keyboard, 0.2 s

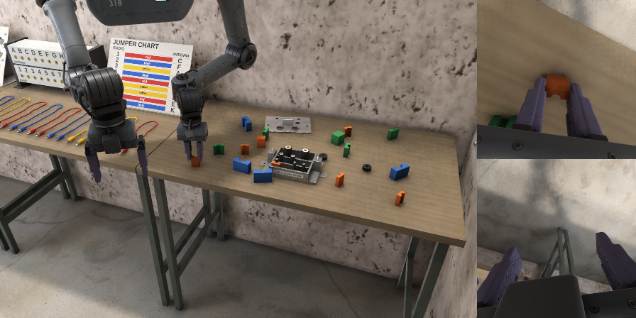R -282 516 747, 0 100 0, -98 0 -19, 94. L -168 732 1149, 0 100 0, -99 0 13, 28. Base. Camera 775, -1 55 84, 100 3 0

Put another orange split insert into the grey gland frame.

L> d6 r26 s2 x27
